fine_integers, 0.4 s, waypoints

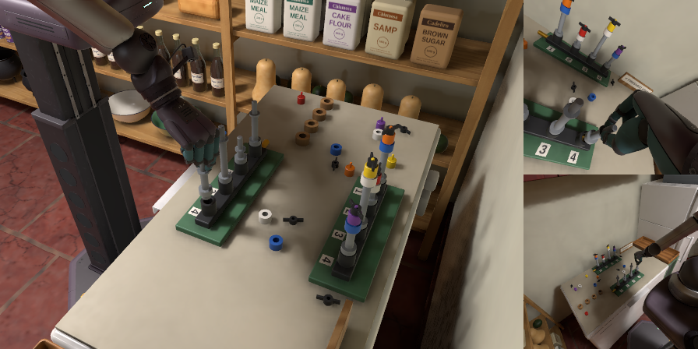R 449 -146 178, 3 0 -100, 99 -12 3, 1, tips 15 34 124, 16 55 126, 6 45 63, -10 42 56, -22 41 51. Base. Camera 870 -681 739, -36 66 -66, 88 48 0
44879,-14550,17771,23381,20646,306,118,1502,3414,12425,1630,5541,12570,635,4524,6261,-1046,4202,5602,-2217,4147,5082,0,0,0

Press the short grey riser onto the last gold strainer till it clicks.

44956,-14313,16007,23219,20512,331,0,1616,4476,12129,1749,4507,12255,632,4520,6242,-1067,4224,5587,-2169,4153,5109,-14,-2,-1
